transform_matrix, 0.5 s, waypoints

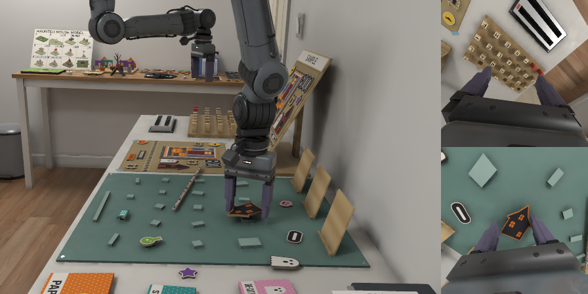R 119 -496 834, 0 0 -100, -62 78 0, 66. L 430 259 993, 0 0 -100, 0 100 0, 94. Base. Camera -387 -1173 1214, 52 81 -29, 85 -53 4
right matrix: -0.784 -0.620 0.002 0.119 -0.620 0.784 0.002 -0.496 -0.003 0.001 -1.000 0.834; gripper: 0.066
left matrix: -1.000 0.000 0.000 0.430 0.000 1.000 0.000 0.259 0.000 0.000 -1.000 0.993; gripper: 0.094
base: 0.000 0.000 0.000

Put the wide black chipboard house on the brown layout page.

right matrix: -0.782 -0.624 0.002 0.118 -0.624 0.782 0.001 -0.496 -0.002 0.000 -1.000 0.854; gripper: 0.064
left matrix: -1.000 0.000 0.000 0.430 0.000 1.000 -0.001 0.259 0.000 -0.001 -1.000 0.993
base: 0.000 0.000 0.001
